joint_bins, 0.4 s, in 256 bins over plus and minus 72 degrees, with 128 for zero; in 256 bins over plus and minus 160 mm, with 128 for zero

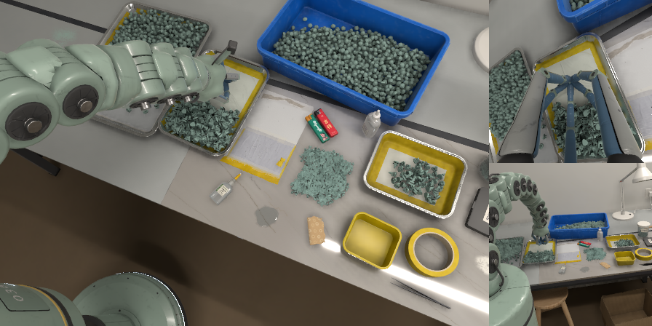R joints 18 27 -1 13 41 7 120, 751 -145 55, 55 7 -84, -83 -10 -55, 4, tips 0 -8 192, 6 -2 191, 5 7 192, -5 7 192, -8 -3 192. Torso joints 187. Camera 307 -460 808, 32 22 -92, 39 -92 -8

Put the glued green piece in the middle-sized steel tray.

119 133 133 122 106 133 149 0 128 128 128 128 128 128 128 128 128 127 129 128 127 128 129 128
